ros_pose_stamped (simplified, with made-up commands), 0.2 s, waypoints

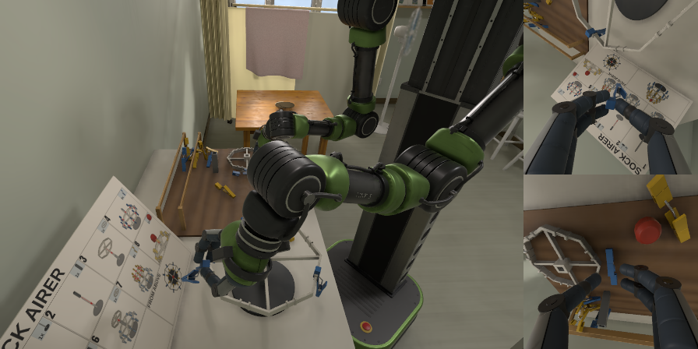R 334 -393 75, 19 -32 -93, 59 79 -15, 26, tips 0 -22 145, 12 21 146, -12 21 147. L 763 11 251, 19 -65 -73, 41 73 -55, 5, tips 0 13 145, 12 -10 147, -12 -9 146. Base. Camera 899 302 662, -53 -61 -58, -77 64 3
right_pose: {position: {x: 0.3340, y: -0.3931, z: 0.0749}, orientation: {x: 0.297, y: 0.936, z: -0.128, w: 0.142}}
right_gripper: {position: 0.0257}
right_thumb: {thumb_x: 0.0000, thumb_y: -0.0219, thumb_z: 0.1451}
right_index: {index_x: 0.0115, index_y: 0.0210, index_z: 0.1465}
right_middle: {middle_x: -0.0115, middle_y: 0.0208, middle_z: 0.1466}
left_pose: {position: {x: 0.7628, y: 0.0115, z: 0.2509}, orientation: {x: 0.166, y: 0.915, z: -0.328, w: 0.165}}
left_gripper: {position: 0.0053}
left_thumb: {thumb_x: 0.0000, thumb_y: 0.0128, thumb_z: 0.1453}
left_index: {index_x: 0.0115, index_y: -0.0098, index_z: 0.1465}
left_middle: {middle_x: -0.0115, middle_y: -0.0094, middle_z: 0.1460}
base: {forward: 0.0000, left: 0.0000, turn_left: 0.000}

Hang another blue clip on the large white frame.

right_pose: {position: {x: 0.3339, y: -0.3931, z: 0.0749}, orientation: {x: 0.297, y: 0.936, z: -0.127, w: 0.142}}
right_index: {index_x: 0.0115, index_y: 0.0212, index_z: 0.1463}
right_middle: {middle_x: -0.0115, middle_y: 0.0206, middle_z: 0.1466}
left_pose: {position: {x: 0.7566, y: 0.0241, z: 0.2306}, orientation: {x: 0.292, y: 0.921, z: -0.223, w: 0.131}}
left_gripper: {position: 0.0000}
left_thumb: {thumb_x: 0.0000, thumb_y: 0.0049, thumb_z: 0.1423}
left_index: {index_x: 0.0115, index_y: -0.0001, index_z: 0.1426}
left_middle: {middle_x: -0.0115, middle_y: -0.0057, middle_z: 0.1447}
